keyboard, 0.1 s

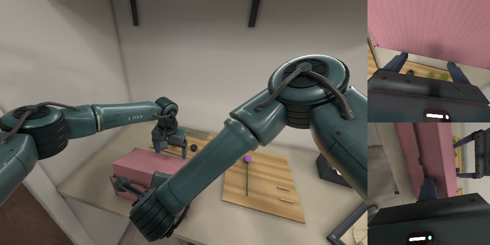R -68 421 289, -8 71 70, 22 -67 71, 0. L -51 443 460, 3 100 8, -95 0 31, 100. Base. Camera 547, 0 54 84, 100 0 0

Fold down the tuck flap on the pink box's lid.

R> a3 r3 s10 L> r15 w1 x40
